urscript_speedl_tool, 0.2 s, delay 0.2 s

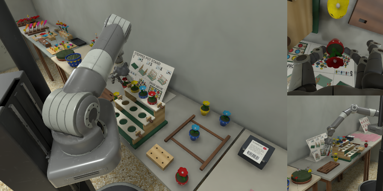R -180 732 1055, 9 99 13, -82 0 57, 54, tips 0 -40 176, 30 103 172, 0 37 178, -30 103 173. Base. Camera 856, -4 63 78, 100 6 0

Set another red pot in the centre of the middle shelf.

speedl(in_tool([0.032, -0.077, -0.210, 0.02, 0.01, 0.10]), a=5)
rq_move(189)
set_thumb([0.000, 0.000, 0.000])
set_index([0.000, 0.000, 0.000])
set_middle([0.000, 0.000, 0.000])
set_ring([0.000, 0.000, 0.000])
set_base([0.000, 0.000, 0.00])
